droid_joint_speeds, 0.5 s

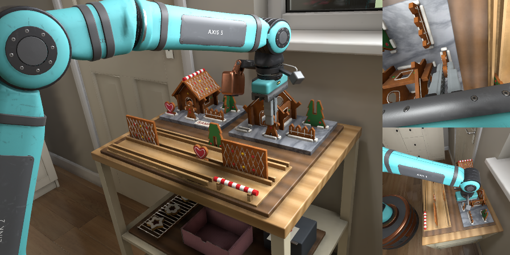R joints -2 20 85 0 75 -105, 848 28 80, 0 1 -100, -96 -29 0, 7. Camera 238 -586 482, 46 78 -42, 83 -55 -13

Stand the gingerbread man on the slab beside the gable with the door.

[0.00, 0.00, 0.01, 0.00, -0.01, 0.00, 0.71]
